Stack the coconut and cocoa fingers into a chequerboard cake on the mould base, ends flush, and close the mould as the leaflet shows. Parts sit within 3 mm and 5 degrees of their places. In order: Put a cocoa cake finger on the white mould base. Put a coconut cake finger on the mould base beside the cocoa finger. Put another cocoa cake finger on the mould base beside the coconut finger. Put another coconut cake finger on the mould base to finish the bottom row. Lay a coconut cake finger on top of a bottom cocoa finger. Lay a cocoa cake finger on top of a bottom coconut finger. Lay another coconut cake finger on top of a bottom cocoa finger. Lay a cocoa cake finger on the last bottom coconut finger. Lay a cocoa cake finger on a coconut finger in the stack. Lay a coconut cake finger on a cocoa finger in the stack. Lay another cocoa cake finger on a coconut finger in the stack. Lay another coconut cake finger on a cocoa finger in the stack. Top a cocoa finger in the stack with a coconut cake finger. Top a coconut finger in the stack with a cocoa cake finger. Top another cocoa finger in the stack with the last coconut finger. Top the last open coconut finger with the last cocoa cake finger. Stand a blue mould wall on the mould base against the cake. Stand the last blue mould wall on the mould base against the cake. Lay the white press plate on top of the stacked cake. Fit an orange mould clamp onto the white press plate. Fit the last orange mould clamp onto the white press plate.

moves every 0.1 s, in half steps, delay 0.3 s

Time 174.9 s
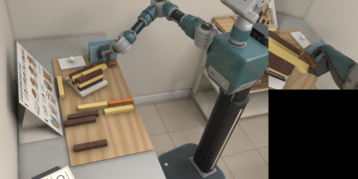C543 R481758574491599511435486575040t515519624i524574626m506574625r490541566l479539559e554685610

R487498486e483496489
R487498486e481496488
R487498486e485498490
R489498486e485500490
R489498486
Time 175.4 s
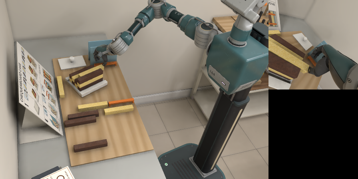C543 R477757571491599511435486575040t515519624i524574626m506574625r490541566l479539559e550686607

R490498488
R493498492
R496498494
hold
hold
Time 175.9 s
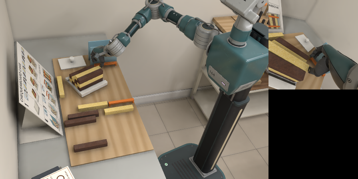C543 R474758568491599511435486575040t515519624i524574626m506574625r490541566l479539559e546685604

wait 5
R502498501
hold
hold
hold
R509484505
R512468506
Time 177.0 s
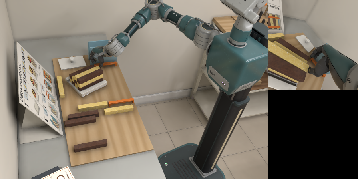C543 R473758567491599511435486575040t515519624i524574626m506574625r490541566l479539559e545686603

R512452499
R509446482498502499500
R506456449496506498500
R507472416496508495500
R510494393494510495500
R511510387492510494500e433498429
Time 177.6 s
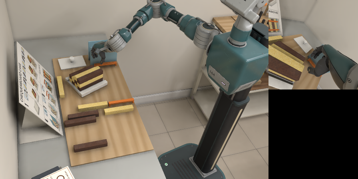C543 R475749567491599510435486575040t515519624i524574626m506574625r490541566l479539559e548684605

R512518385492512494500
R512518385491512495500
R514520386491512495500
R512518385491510495500
R512518385491510495500e458512411
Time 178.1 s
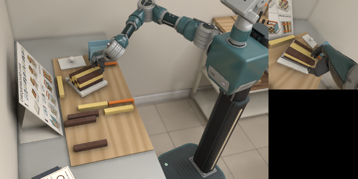C543 R477748542496600505442494581040t515519624i524574626m506574625r490541566l479539559e533684589

R512518385491510495500e462512404
R512520385491512495500e469516403
R512520385491512495500e476522402
R514518386490512497500e482522403
R516520387490510497500e489520404
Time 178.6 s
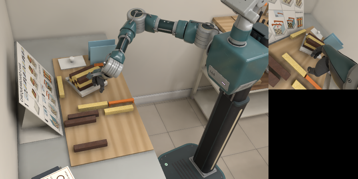C543 R480754512501600498450503587040t515519624i524574626m506574625r490541566l479539559e521687566

R513518387490510497500e495520405
R511516387490510497500e501522397
R514520386490512497500e509522399
R513520387490512497500e516520396
R512518394490510497500e521518398
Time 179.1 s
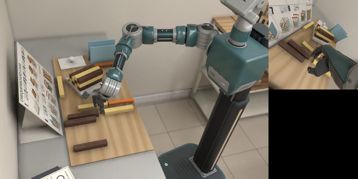C543 R483759482504599489460512591040t515519624i524574626m506574625r490541566l479539559e517693541

R511518404490508497500e525516407
R510520429493506501500
R507522456495504502500
R505514482497502501500
R503506495
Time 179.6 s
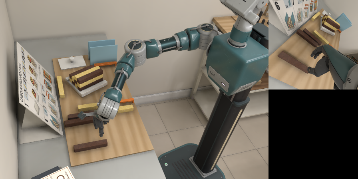C543 R486764454507598481469520593040t515519624i524574626m506574625r490541566l479539559e521697515

hold
hold
hold
R503524504t500505500i500494500m500495500
R503546508500502500500
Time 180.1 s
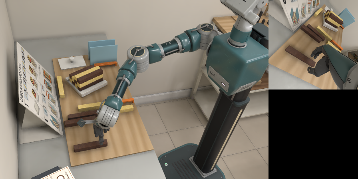C543 R487768448506598479471522593040t515519624i524574626m506574625r490541566l479539559e524700509

R503550508i500493500m500495500
R501534503t500504500i500493500m500495500
R503516499i500493500m500495500
Rt500504500i500493500m500495500
Rt500499500i500498499m500494500
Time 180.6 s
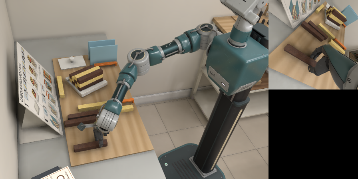C543 R486776449507597479472522593029t515524624i524568626m506569625r490541566l479539559e525703508

Rm500494500
R503500499t500502500i499496499m500499500
Rt501509499i499495500m500499499r500500499
Rt501513497i499493499m500498498r500500497l501500498
Rt501513497m500497498
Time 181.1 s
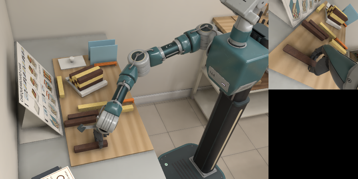C543 R487777449506598479472522593024t515523625i524562625m507562626r490541566l479539559e525705508

Rt501512497i499492497m500496498r500500497l501500497
Rr500500497l501500497
Ri499492498
Rr499500497l500500498
Rr499500497l500500498
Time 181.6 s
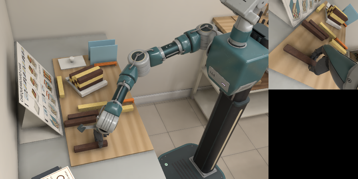C543 R487777449506597479472522593019t515527624i524560626m507561625r491541563l479539557e525705508

R504496502
R502476505r500501497l500501498
R501454516500498500500
R496444543500496500500e475466557
R495448571500492500500r500501499l500501499
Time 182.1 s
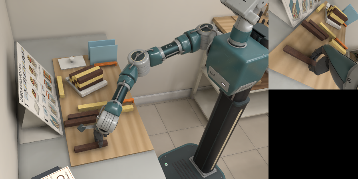C543 R487777449506598479472522593017t515528624i524559626m507561624r490540559l479539553e525705508

R493458593500490500500
R490466603500490500500
R491474605501490498500r500501499l500501499
R491474605501490498500e495476605
R491474605501490498500
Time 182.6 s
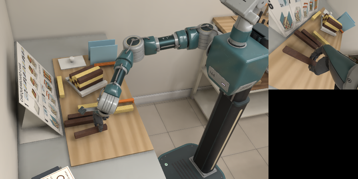C543 R485765465507597479466522591017t515528624i524559626m507561624r490542557l478541552e519698525

R490474607500490500500
R490474607500488500500
R490474607500488500500
R491474605501490498500i498492497m499498500
R491474605501490498500e533478589
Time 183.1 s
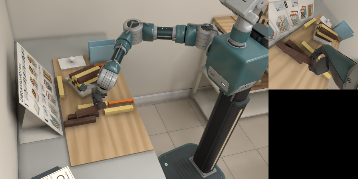C543 R481758493509597479458523588017t515528624i524559626m507561624r490542556l478542551e518693553

R491474605500490500500e538476587
R491474605502490501500
R491474605502490501500
R490472607500490500500
R490472607500490500500
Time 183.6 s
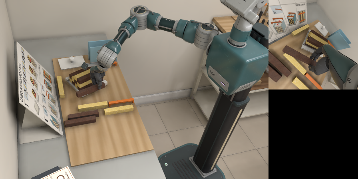C543 R478752520511597480450523583017t514528624i524559626m506561625r490542556l478542551e525688577

R490474607500488500500
R491474605500488500500
R491476605500490500500
R492482599502490501500
R494496589502492501500
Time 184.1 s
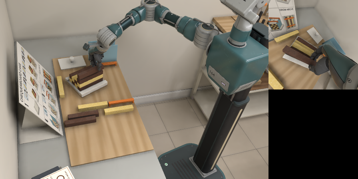C543 R474745548513597482441523578017t514528624i524559626m506561625r490542556l478542551e538685596

R497514562500494500500
R499526533
R501520512
R502506501502500501500
R503498499
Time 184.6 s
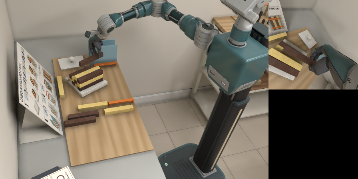C543 R472745570515597483436523573017t514528624i524559626m506561625r490542556l478542551e549684607

hold
hold
R512522490503506504500
R518544482505512507500
R517550484504510506500t503509498
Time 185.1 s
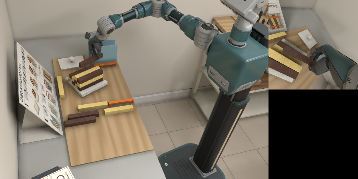C543 R472747570514598483436522573017t514528624i524559626m506561625r490542556l478542551e550685607

R509538491
R505526498
R504516497
R503508499
R503504499
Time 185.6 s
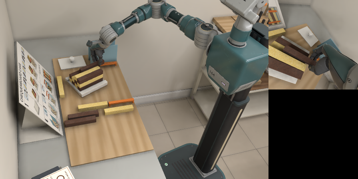C543 R474756568510598485440518578017t515528624i524559626m506561625r490542556l478542551e549686606

R503502499
hold
hold
hold
Rt501505499i499496499m500499500
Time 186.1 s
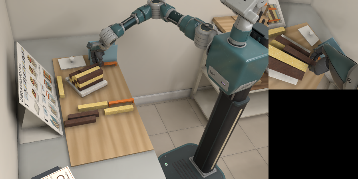C543 R474759568510598485440518578017t515528624i524559626m506561625r490542556l478542551e549686606

Rt500499500i500499500m500499500
Ri500501500m500501500
Rt500499500i500502500m500502500
Rt500499500i500502500m500503500
Rt500498500i500503500m500503500
Rt500491500i500512499m500510500r500500503l500499503
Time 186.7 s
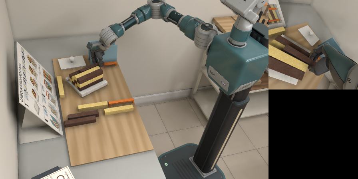C543 R474759568510598485440518578020t515526624i524560626m506561625r490542556l478542551e549686606

Rt500491500i500512499m500511500r500499504
Rt500494500r500497504l501498506
Rt500499500r500499505l500499504
Rt500502500l500500503
Rr500500504l500500502
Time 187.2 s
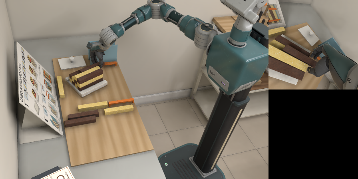C543 R474759568510598485440518578040t515517624i524572625m506572625r490542559l478541553e549686606

hold
R503496499r500500502
R511494505507500504500r500500502l501500501
R528492516515498510500
R539492525523496516500
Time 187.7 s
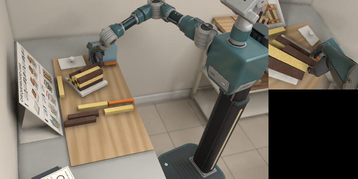C543 R474759568510598485440518578041t515519624i524574625m506574625r490540565l478540558e549686606

R538490522526496520500l500499501
R534490517526496520500
R531492514526496520500
R521494515526498520500
R506498519524498519500
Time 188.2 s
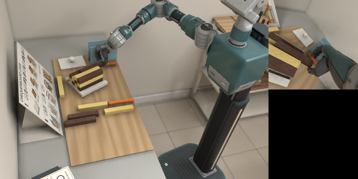C543 R480757573498600501437499578041t515519624i524574625m506575625r490540566l479539559e553686609

R492500520520496517500
R487502520521496515500
R486500513516498513500
R486500497510500507500
R486500488
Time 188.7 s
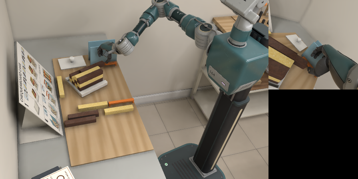C543 R481756579482596520437473573041t515519624i524574625m506575625r490540566l479539560e555686611

R486498484
R486498484
R485496486e483498489
R487498486e483496489
R487498486
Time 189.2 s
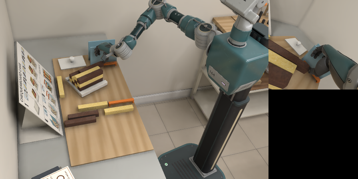C543 R477756578477594526438465571041t515519624i524574625m506575625r490540566l479539560e551688608

R488498485
R488498485
R488498485
R487498486
R489498487
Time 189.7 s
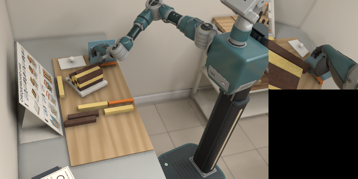C543 R473756574477594526438466571041t514519624i524574625m506575625r490540566l479539560e547688605

R492498489
R496498494
hold
hold
R503498499
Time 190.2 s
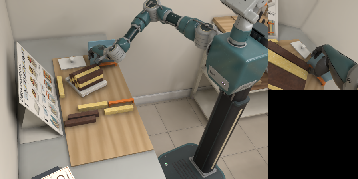C543 R469756571477594526438465571041t514519624i524574625m506575625r490540566l479539560e544689602

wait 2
R507484504
R512470506498500499500
R510458503495500497500
R500456496492500494500
R488466485485500486500
R481482479479500480500
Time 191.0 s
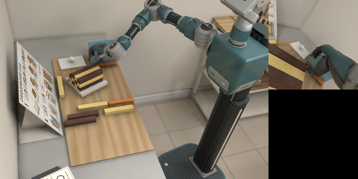C543 R470753572478594525438466571041t514519624i524574625m506575625r490540566l479539560e545688603

R480494474473500477500
R480496474472500476500
R480496474470500475500
R480498474470500475500
R480498474470500475500
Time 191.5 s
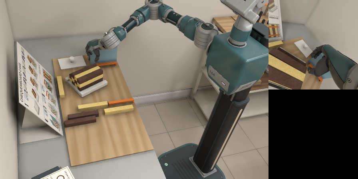C543 R467747567493599509435488575041t514519624i524574625m506575625r490540566l479539560e545686603

R478498473470500475500
R477498475472500476500e473494473
R480498474472500476500
R482498475473500479500
R484502478474500480500
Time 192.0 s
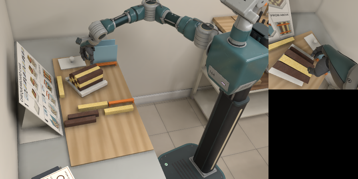C543 R461747560516597483436523573041t514519624i524574625m506575625r490540566l479539560e540686598

R489510483480500485500
R493516487488502489500
hold
R503504499
R504498500
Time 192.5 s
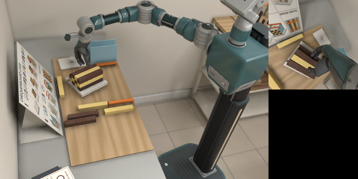C543 R457748553532587463442549566041t514519624i524574625m506575625r490540566l479539560e533686590

hold
hold
R476512481
R457526466
R463530467
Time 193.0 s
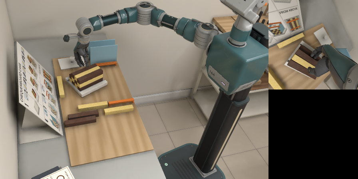C543 R457750553533586462443550565041t514519624i524574625m506575625r490540566l479539560e532687589

R487520486
R505506498
R511500497
hold
R505498496
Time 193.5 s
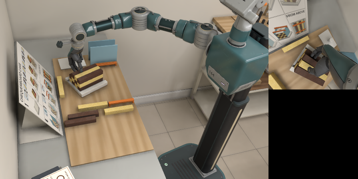C543 R450755548533586462444550565041t514519624i524574625m506575625r490540566l479539560e527689579

R505498496
hold
hold
hold
hold
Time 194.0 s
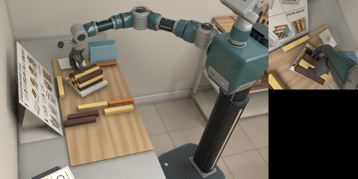C543 R451755547533586462444550565041t514519624i524574625m506575625r490540566l479539560e527689580

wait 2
R502498501
R500494504
R499476506
R500458504
R508452493503502504500
R521458477508506506500e509480514
R543476452514512512500e511484519
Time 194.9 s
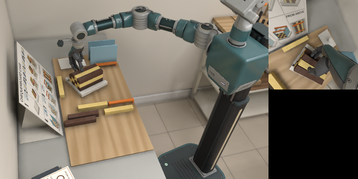C543 R450752548533586462443550565041t514519624i524574625m506575625r490540566l479539560e527689580

R559498434520518515500e509494514
R570514421523522516500e500502500
R570516417526524516500e487506477
R571518415527524514500e477504461
R572520413527524514500
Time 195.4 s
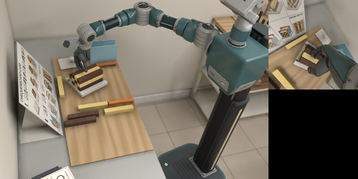C543 R459747538521593469446537576041t514519624i524574625m506575625r490540566l479539560e529685584

R573530416527524514500
R569538419526524511500
R558554431523520507500
R543566448518514505500
R526562471512508504500
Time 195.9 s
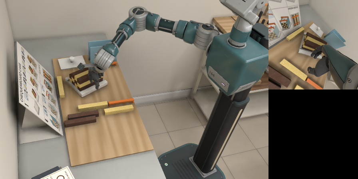C543 R476754518504599489461512591041t514519624i524574625m506575625r490540566l479539560e524687574

R514548487
R506526496e499508488
hold
hold
R503500499500502500500
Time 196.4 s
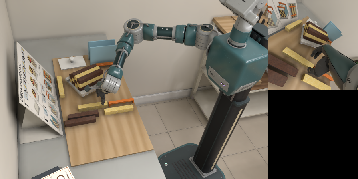C543 R484768509500600501470499595041t514519624i524574625m506575625r490540566l479539560e519696558

R503498499
hold
hold
R508520502t501505500i500496500m500495500
R510540503
R510544503i500496500m500495500
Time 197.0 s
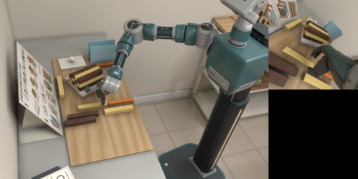C543 R484768509500600500471500596041t514519624i524574625m506575625r490540566l479539560e519695557

R504530500t500504500i500496500m500495500
R503514499i500496500m500495500
Rt500503500i500496500m500495500
R503498499t500504500i500496500m500495500
Rt500504500i500496500m500495500
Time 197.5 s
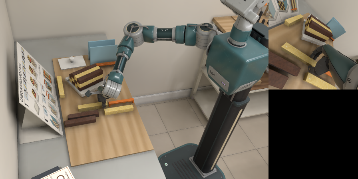C543 R485776510500600500471500596030t515524624i524570625m506569625r490540566l479539560e520699557

Rt500499500i500496500m500500499
Ri500496500m500500499
Rt500505499i499500500m500497499r500500499
Rt500511498i499499499m500495499r500500497l500501498
Rt501513497i499498499m500494498l501500497
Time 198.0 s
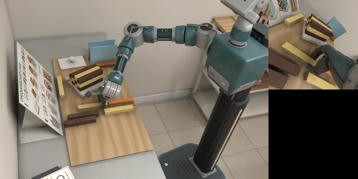C543 R485777510500600500471500596022t515526625i524564625m506563626r490540566l479539560e520700557

Ri500496499r500500497l501501497
Rt501509498m500494498r500500497l501501497
Rt500508498m500494498
Rr500500497l500500498
R503496499r500500497l500500498
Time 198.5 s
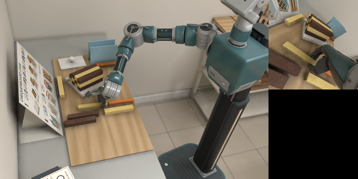C543 R485777510500600500471500596019t515529624i523564625m506563625r490540563l479539557e520700557

R503476499
R502450501t500509498i499496499r500501497l500501498
R500426509e500464522
R498416521500496500500e502454535
R492414541500492500500m500494498r499501499l500501499
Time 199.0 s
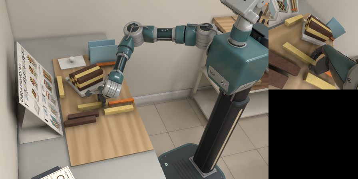C543 R485774510500600500471500596017t516530624i524562625m506561625r491540559l479540553e520699557

R489422562500488500500
R482438578500484500500
R480454591500482500500i500497499m499495498r500501499l500500499
R477470596500482500500
R478480599500480500500
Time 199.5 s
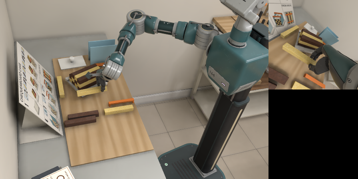C543 R483754520500600500464500593017t516530624i523562625m507561625r490542557l478542552e521689568

R477488601500480500500e549486575
R477492601500480500500
R477494601502480501500
R479496602502480501500
R480496595500482500500
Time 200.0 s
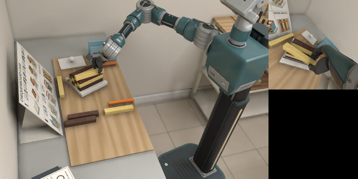C543 R476748545500600499449501586017t516530624i524562625m506561625r490542556l478542551e533684589

R482496587500482500500
R487502565500486500500
R493508544502492501500
R496506521501496503500
hold
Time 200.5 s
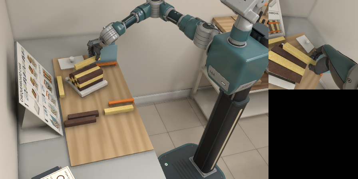C543 R470747569501600500435500576017t516530624i524562625m506561625r490542556l478542551e546684604

hold
hold
hold
R508514497495498504500
R510530494492496507500
R510538494
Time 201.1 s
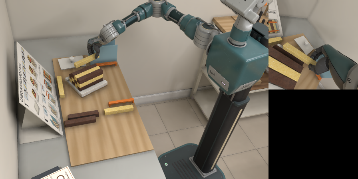C543 R468748573500600500432500574017t516530624i524562625m506561625r490542556l478542551e549684607

R505532494
R505524496499500502500
R504516497
R504510500
R503506499
